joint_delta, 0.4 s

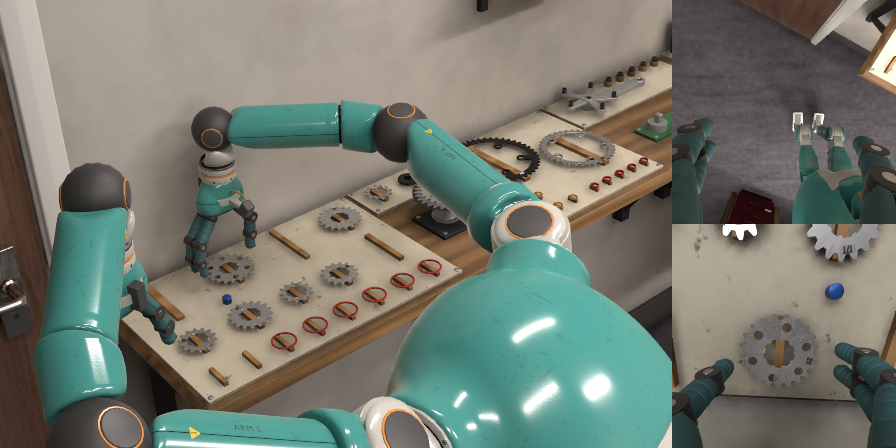R joints 115 60 -80 65 100 -89 -46, 643 -257 887, 0 4 -100, 24 97 4, 95, tips 0 -57 146, 12 55 147, -12 55 147. L joints 159 88 -94 110 -53 105 -33, 399 252 1105, 0 0 -100, 0 -100 0, 126, tips 0 75 145, 12 -74 147, -12 -74 147. Torso joints 372. Base. Camera -331 964 1913, 44 -72 -53, -87 -50 -5

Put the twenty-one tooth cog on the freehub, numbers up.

R477501497519481526512501t500500500i500500500m500500500 B500500500
